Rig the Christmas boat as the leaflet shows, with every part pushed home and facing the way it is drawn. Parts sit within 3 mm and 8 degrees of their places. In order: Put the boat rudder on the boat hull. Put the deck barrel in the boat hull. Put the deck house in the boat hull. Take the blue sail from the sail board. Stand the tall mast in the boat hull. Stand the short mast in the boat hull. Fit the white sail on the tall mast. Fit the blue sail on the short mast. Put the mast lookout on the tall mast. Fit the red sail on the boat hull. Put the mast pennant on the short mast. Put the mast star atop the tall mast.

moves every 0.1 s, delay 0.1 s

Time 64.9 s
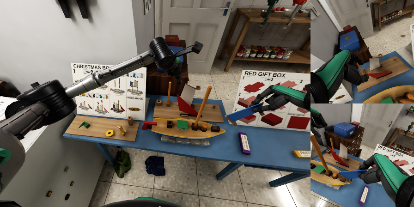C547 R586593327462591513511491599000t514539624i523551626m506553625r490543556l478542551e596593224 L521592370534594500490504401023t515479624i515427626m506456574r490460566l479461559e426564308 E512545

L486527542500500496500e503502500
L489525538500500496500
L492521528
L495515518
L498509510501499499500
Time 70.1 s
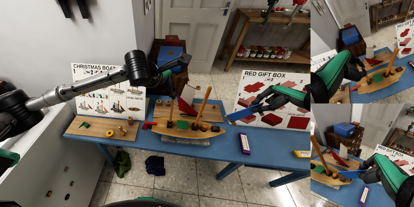C547 R586593327462591513511491599000t515539624i524551625m506552625r490543556l478542551e596593224 L512585338541591498489503401002t515465624i516444625m507455563r490458556l478458551e407565300 E512545

L500505501
L501505500
L500505500
L500505500
L500505500
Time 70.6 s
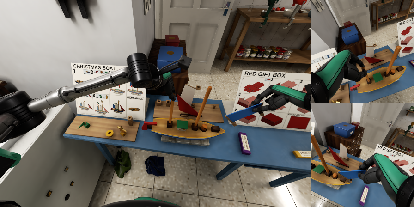C547 R586593327462592513511491599000t515539624i524551625m506552625r490543556l478542551e596593224 L512588339540592497490501401002t515465624i516444625m507455563r490458556l478458551e408566299 E512545

L500505500
L500506500
L500506500
L500505500
L500505500
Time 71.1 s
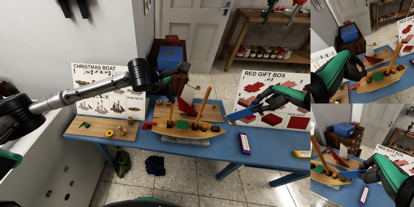C547 R586593327462592513511491599000t515539624i524551625m506552625r490543556l478542551e596593224 L512591339540592497490501401002t515465624i516444625m507455563r490458556l478458551e407567299 E512545

L499505500
L499505500
L500505500
L500505500
L500505499
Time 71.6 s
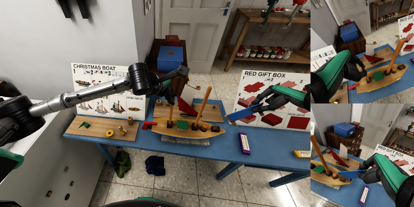C547 R586593327462592513511491599000t515539624i524551625m506552625r490543556l478542551e596593224 L512594339540592497490501401002t515465624i516444625m507455563r490458556l478458551e407568298 E512545

L500505499
hold
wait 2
L500503500t501490497i502510497r500499500
Lt500497499i500503499
L500504500t500501500i500499500r500501500
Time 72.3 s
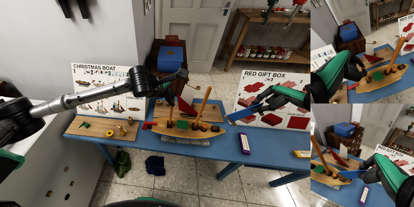C547 R586593327462591513511491599000t515539624i524551625m506552625r490543556l478542551e596593224 L512596339541591497490502401002t515466624i516444625m507455563r490458556l478458551e407569298 E512545

Lt500501500i500499500r500501500
Lt500502500i500498500
Lt500502500i500498500
Lt500505500i499493500m500500502r500500501l500501501
L500497500t500510500i499488500m500499504r500502503l501503503
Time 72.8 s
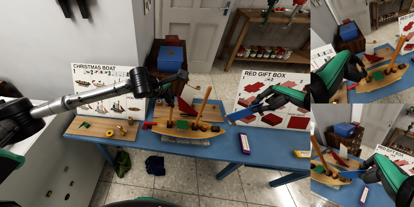C547 R586593327462591513511491599000t515539624i524551625m506552625r490543556l478542551e596593224 L512597339540592497490501401006t515468624i516441626m507455563r490458556l478458551e407569297 E512545

L500489500t500513500i499485500m500501505r500501506l500501504
L500481500t500509500m500502507r500501504l500501503
L500477499r500500503l501501505
L500479500m500501505r500500502l501501504
L500487500r500500502l501500504
